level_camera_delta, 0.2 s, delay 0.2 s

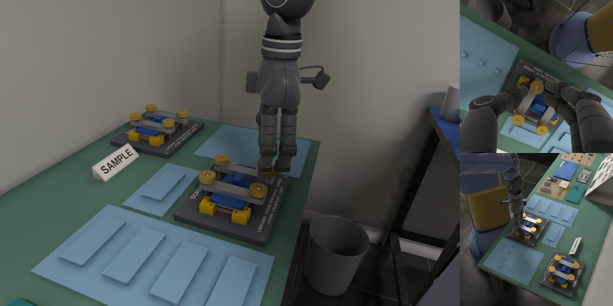R 80 271 465, 0 100 0, 7 0 -100, 31, tips 0 -27 176, 15 26 178, -15 26 178. Camera 1157, 2 50 87, 100 -4 0

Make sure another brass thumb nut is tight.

R502516502500496500501t500501500i500500500m500499500
